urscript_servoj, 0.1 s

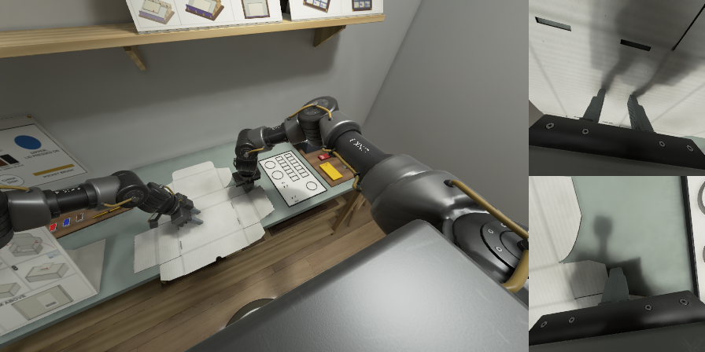R joints 85 17 -116 78 -56 -12 -29, 617 -172 14, 25 -1 -97, 1 -100 1, 0. L joints 86 18 -120 84 -35 8 69, 547 61 18, 0 -42 -91, 100 0 0, 40. Torso joints 778. Base. Head -25 48. Camera 117 -33 652, 61 -28 -74, -42 -91 0
servoj([1.4888, 0.2963, -2.0292, 1.3643, -0.9692, -0.2099, -0.5019]) # right
rq_move(255) # right
servoj([1.4946, 0.3061, -2.1009, 1.4706, -0.6085, 0.1437, 1.2095]) # left
rq_move(162) # left
set_torso([0.778])
set_base([0.000, 0.000, 0.0000])
set_head([-0.4336, 0.8410])

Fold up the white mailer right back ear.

servoj([1.4815, 0.2718, -2.0254, 1.3354, -0.9690, -0.2001, -0.5034]) # right
servoj([1.4801, 0.2962, -2.1065, 1.4451, -0.6022, 0.1459, 1.2007]) # left
set_torso([0.777])
set_base([0.000, 0.000, 0.0002])
